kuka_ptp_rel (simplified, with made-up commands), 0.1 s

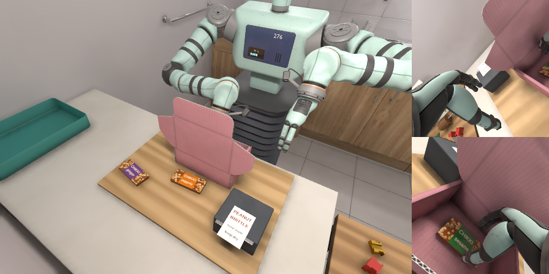R joints 60 24 -58 103 63 -115 113, 483 -1 74, 0 0 -100, 100 0 0, 58, tips 13 4 105, 18 74 105, 3 74 105. L joints 71 75 -56 130 90 -97 102, 454 209 209, 0 0 -100, -100 0 0, 69, tips 13 1 105, 18 -80 105, 4 -80 105. Torso joints 286. Base. Camera 940 244 600, -64 -38 -67, -53 85 2

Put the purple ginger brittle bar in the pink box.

R: PTP_REL {A1 -0.39, A2 2.74, A3 1.66, A4 3.44, A5 2.55, A6 -2.04, A7 1.21}
R: GRIP(68.5)
R: SET_thumb({thumb_x 0.0, thumb_y -4.8, thumb_z 0.0})
R: SET_index({index_x 0.0, index_y 5.3, index_z 0.0})
R: SET_middle({middle_x 0.0, middle_y 5.4, middle_z 0.0})
L: PTP_REL {A1 0.04, A2 -0.07, A3 -0.04, A4 0.01, A5 0.00, A6 -0.07, A7 0.08}
